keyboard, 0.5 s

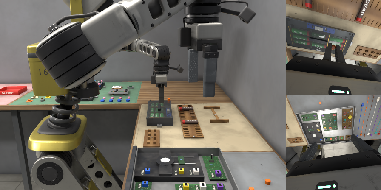R 114 134 548, 0 100 0, 7 0 -100, 110. L 73 355 1158, 0 100 0, -6 0 -100, 13. Base. Camera 449, -1 27 96, 100 3 0

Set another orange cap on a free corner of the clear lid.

L> a30 r1 w112 x13
